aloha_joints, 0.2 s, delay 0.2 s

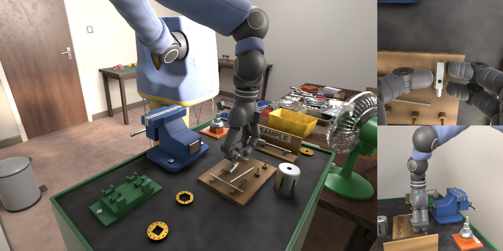R joints -36 128 24 111 -62 21 49, 675 -496 21, 0 0 -100, 5 100 0, 17, tips 0 -20 159, 15 19 160, -15 19 160. Torso joints 635. Base. Camera 920 -1001 369, -60 68 -42, 75 67 1
[-0.628, 2.240, 0.422, 1.945, -1.078, 0.368, 0.862, 0.11, 0.000, -0.020, 0.159, 0.015, 0.019, 0.160, -0.015, 0.019, 0.160, 0.635, 0.000, 0.000, 0.000]

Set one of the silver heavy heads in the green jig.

[-0.634, 2.238, 0.422, 1.946, -1.072, 0.361, 0.864, 0.03, 0.000, -0.014, 0.159, 0.015, 0.011, 0.160, -0.015, 0.011, 0.160, 0.635, 0.000, 0.000, 0.000]
